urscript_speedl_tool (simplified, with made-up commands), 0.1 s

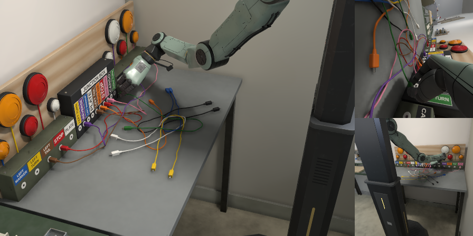R -236 827 1516, -61 77 19, -31 -1 -95, 0, tips 21 43 148, 21 70 150, 8 54 76, -14 52 67. Base. Camera 880, -1 54 84, 100 1 0

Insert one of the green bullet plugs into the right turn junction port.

speedl(in_tool([-0.012, -0.002, 0.011, -0.03, -0.01, -0.09]), a=5)
rq_move(255)
set_thumb([0.000, 0.000, 0.000])
set_index([0.000, 0.000, 0.000])
set_middle([0.000, 0.000, 0.000])
set_ring([0.000, 0.000, 0.000])
set_base([0.000, 0.000, 0.00])
